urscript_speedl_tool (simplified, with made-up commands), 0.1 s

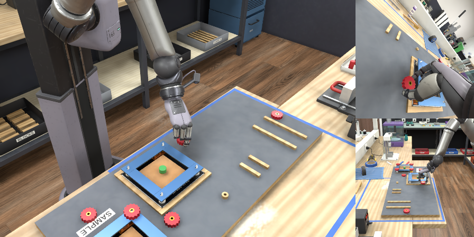R 13 604 687, 0 100 0, 31 0 -95, 20, tips 13 14 105, 13 58 105, 6 37 55, -8 34 49. Camera 660, 0 61 79, 100 0 0

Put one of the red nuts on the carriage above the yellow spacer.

speedl(in_tool([-0.131, 0.018, -0.034, 0.00, -0.03, 0.90]), a=5)
rq_move(237)
set_thumb([0.000, 0.000, 0.000])
set_index([0.000, 0.000, 0.000])
set_middle([0.000, 0.000, 0.000])
set_ring([0.000, 0.000, 0.000])
